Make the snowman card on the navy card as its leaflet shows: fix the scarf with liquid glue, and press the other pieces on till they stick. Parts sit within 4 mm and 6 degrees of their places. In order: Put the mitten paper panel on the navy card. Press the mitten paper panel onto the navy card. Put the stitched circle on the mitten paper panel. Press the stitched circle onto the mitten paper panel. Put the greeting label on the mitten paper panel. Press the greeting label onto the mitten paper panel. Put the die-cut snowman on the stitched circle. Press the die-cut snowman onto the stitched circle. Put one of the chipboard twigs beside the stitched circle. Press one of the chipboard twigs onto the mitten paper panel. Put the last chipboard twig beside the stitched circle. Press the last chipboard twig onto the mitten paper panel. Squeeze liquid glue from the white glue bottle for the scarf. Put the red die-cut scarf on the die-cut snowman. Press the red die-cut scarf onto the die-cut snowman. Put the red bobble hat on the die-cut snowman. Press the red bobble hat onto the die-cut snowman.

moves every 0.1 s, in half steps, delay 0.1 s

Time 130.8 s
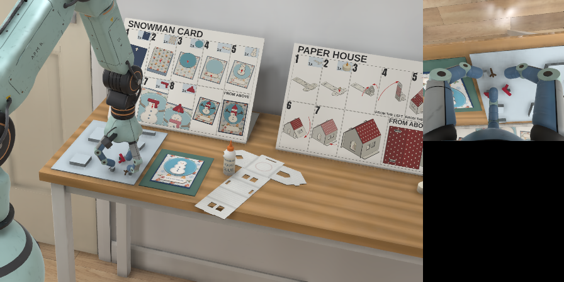C530 R460742635500600500434500575042t500471633i525515632m475514633e439604596

R499522498500492500500
R500518500
R500516500
R500510500
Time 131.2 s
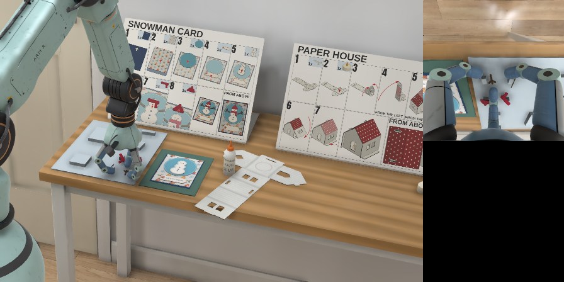C530 R460747634500600500429500570042t500471633i525515632m475514633e440607598

R500506500
hold
hold
R498502494
R497502486
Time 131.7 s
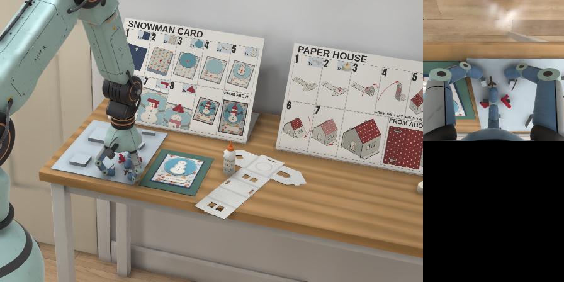C530 R460748634500600500429500570042t500471632i525515632m475514632e441608598

R495502483
R495502483
R497502482
R497502482
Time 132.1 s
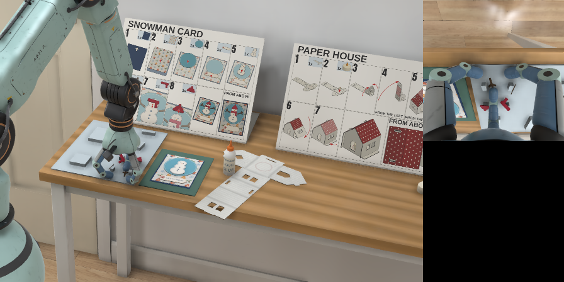C530 R459748631500600500429500570042t500471632i525515632m475514632e441607598

R495502483
R496502484
R497502488
hold
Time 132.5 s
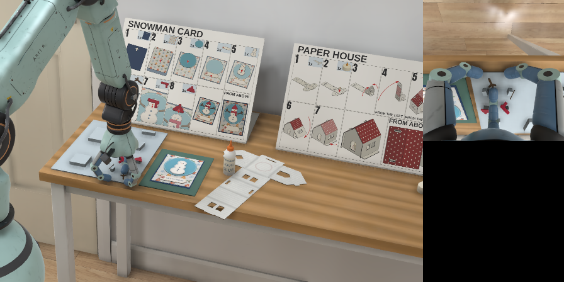C530 R458748628500600500429500570042t500471633i525515632m475514632e441605596

R499496498
R500490500m499500501
R502478504
R503472507m501500500
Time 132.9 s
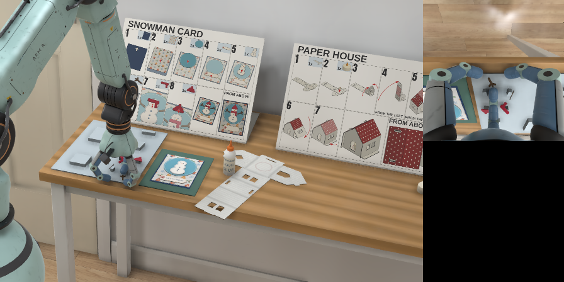C530 R458747627500600500429500570042t500471633i525515632m475515633e441605596

R508476518m501500500
R511484526
R509490522
R505494513
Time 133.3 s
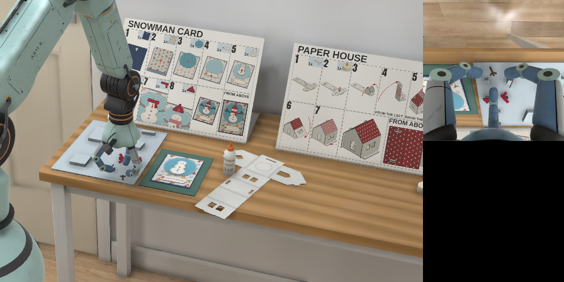C530 R459742631500600500429500570042t500471633i525515632m475515633e439602594

R502498506
hold
hold
hold
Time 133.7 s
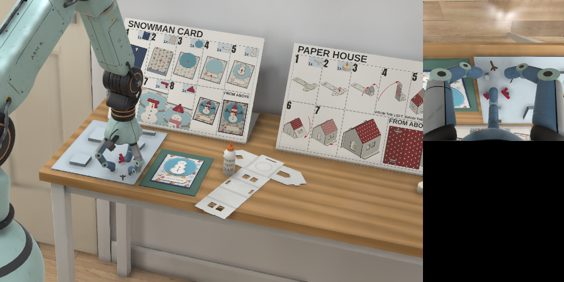C530 R460741632500600500429500570042t500471633i525515632m475514633e439603595

hold
R498496501500482500500t500513500i490494501m511494500
R498492501500466500500
R497492503500458500500t500508500i493496500m507496499
R497498503500460500500t500500499i497498498m503498498
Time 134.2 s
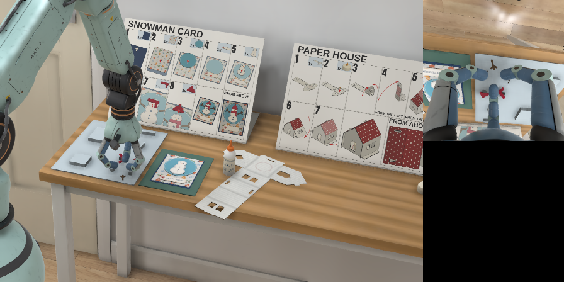C530 R460740633500600500418500558022t500482633i517510633m483510633e439602594

R497504503500470500500t500500499i497498500m502499500
R499508503500484500500t500502500i498499500
R501506502500494500500t500500499i497498499m503498499
R500502500t500502501i499500500m501499500
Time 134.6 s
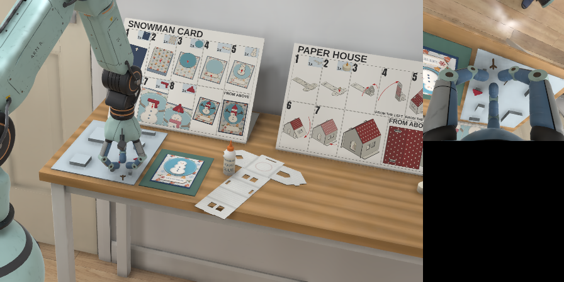C530 R460741633500600500409500541018t500483632i515508633m486509633e439603595

Rt500501500
hold
hold
R500510494
R501522487
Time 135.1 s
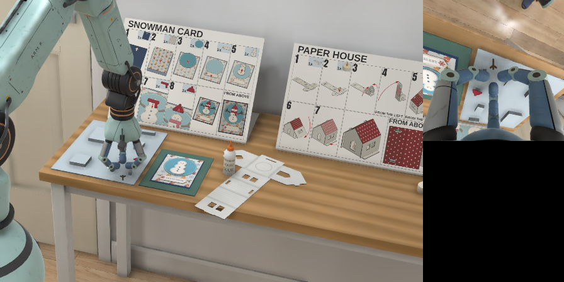C530 R460741633500600500409500541016t500484632i514508633m486508633e439603595

R502530488
R501530493
R499522498
R500512500
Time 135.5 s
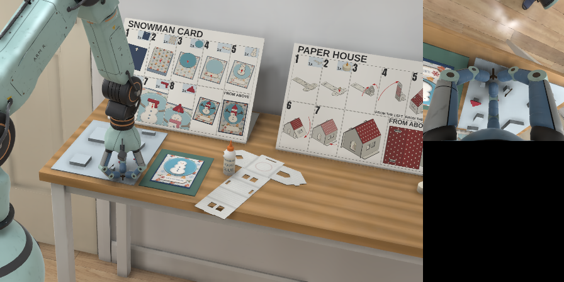C530 R460747631499600500409500541016t500484632i514508633m486508633e441606597

R500506500
Rt500504500i496497500m504498500
hold
Rt500504501
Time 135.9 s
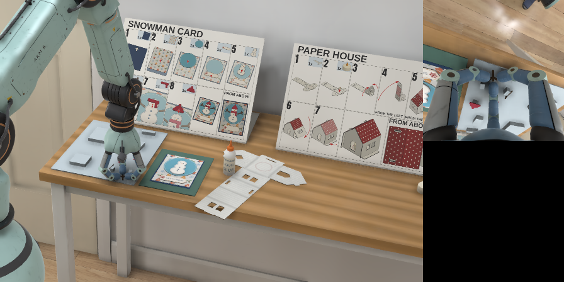C530 R460748631500600500409500541012t500486632i512507632m488507632e441607598

Rt500504501i496498501m504498501
Rt500499501i501500501m501499501
Rt500500499i498499498m502498498
Rt500502497i496497496m504497496
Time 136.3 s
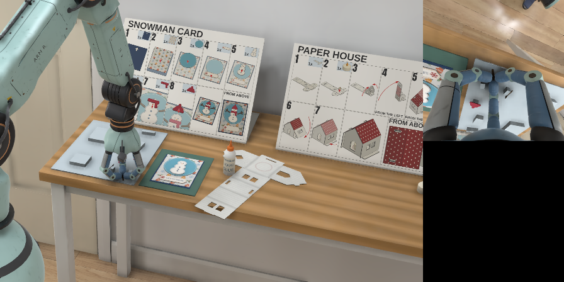C530 R460748631500600500409500541007t500488633i510506633m490506633e441607597

hold
hold
R500502500500490500500i496498498
R500502500500482500500
R500502500500478500500
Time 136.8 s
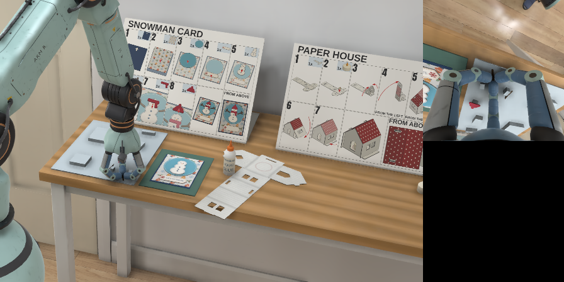C530 R460748631500600500407500538007t500488632i510506632m490505632e441607598

R500500500500478500500
R500498500500486500500
R500496500
hold
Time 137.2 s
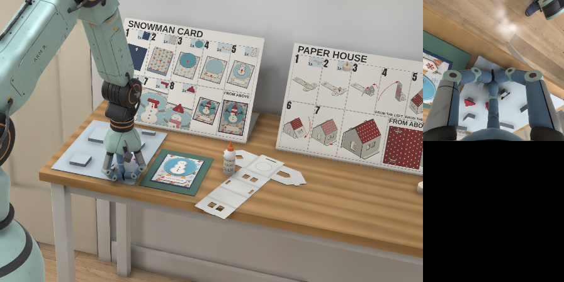C530 R460748631500600500403500525007t500488632i510505632m490505632e441607597

hold
hold
R500490500
R503480501500498500500t500502499m503498498
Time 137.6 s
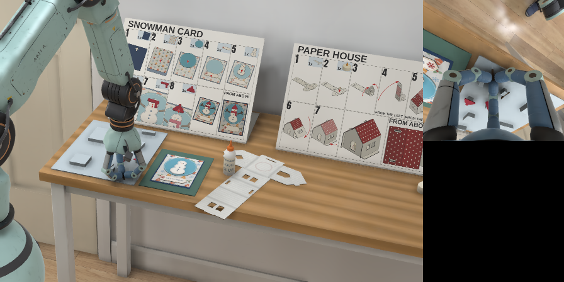C530 R460747631500600500403500525007t500488632i510505632m490505632e441607597

R514472507500492500500
R529466518500484500500m503499498
R547478530500474500500
R560494540500468500500
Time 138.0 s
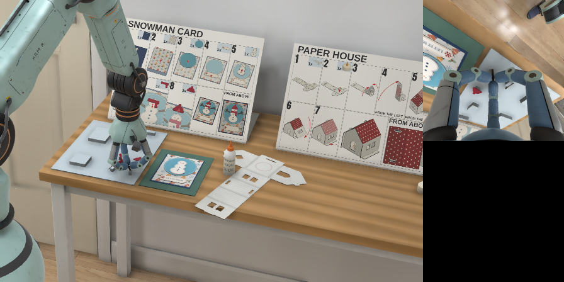C530 R464741634500600500401500515007t500488632i510505632m490505632e441604595

R566502544500464500500i497498498
R566504544499464498500
R567506546499464498500
R563508543502464499500
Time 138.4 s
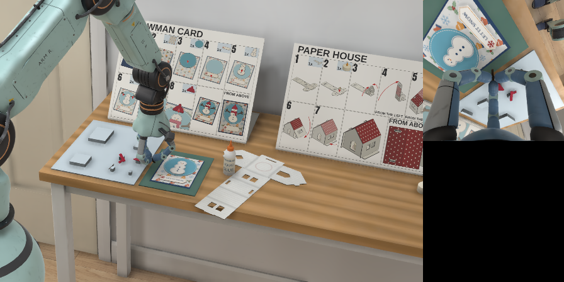C530 R479741643500600499401500488007t500488632i510505632m490506632e446610597

R551512533502470499500
R535514522502478499500
R518512512502486499500
R506510504
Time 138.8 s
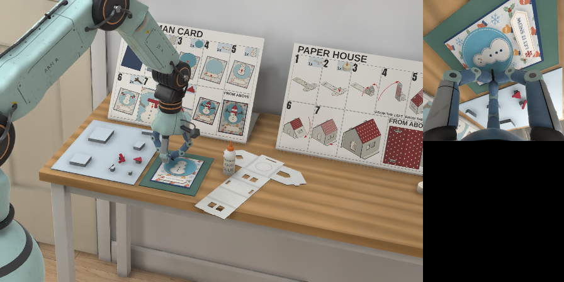C530 R489744650499600500405499468007t500488632i510505632m490506632e451619600

R500506500499498498500
hold
R500500500
hold
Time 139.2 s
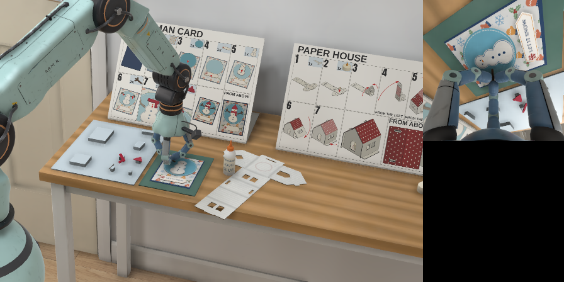C530 R489745650500600500406500466007t500488632i510505632m490506632e452621600

hold
hold
R500506500500504500500
R499510498500508500500
R499510498500508500500
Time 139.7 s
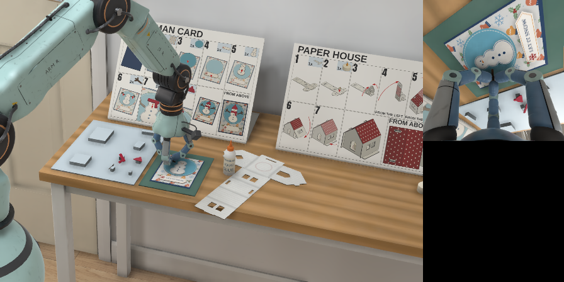C530 R489746650500600500405500468007t500488632i510505632m490506632e452621600

R500506500t500501499i497499498m502499499
R500504500500502500500t500501500i499500500m501499500
Rt500499500i501501500m499501500
R500500500t500496500i503502500m497502500
